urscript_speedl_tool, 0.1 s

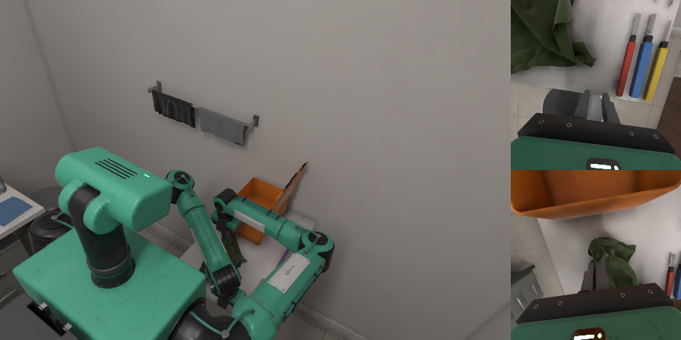R -23 969 800, 2 100 5, 88 0 -47, 3. L 16 1027 550, 10 98 18, 88 0 -48, 23. Base. Camera 1063, 6 61 79, 99 -10 0

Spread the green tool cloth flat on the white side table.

speedl(in_tool([0.000, 0.000, 0.000, 0.00, 0.00, 0.00]), a=5) # right
rq_move(247) # right
speedl(in_tool([0.001, -0.004, -0.001, 0.00, 0.00, 0.04]), a=5) # left
rq_move(181) # left
set_base([0.000, 0.000, 0.00])
